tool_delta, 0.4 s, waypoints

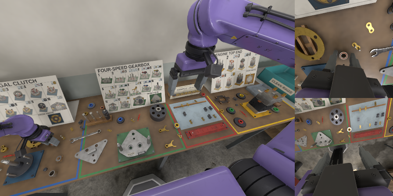R 133 266 280, 0 100 0, 97 0 25, 94. L -526 615 210, 0 100 0, 99 0 -10, 41. Base. Camera 633, 0 75 66, 100 0 0

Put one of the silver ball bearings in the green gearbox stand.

R500500500 L500500499500500500460 B500500500
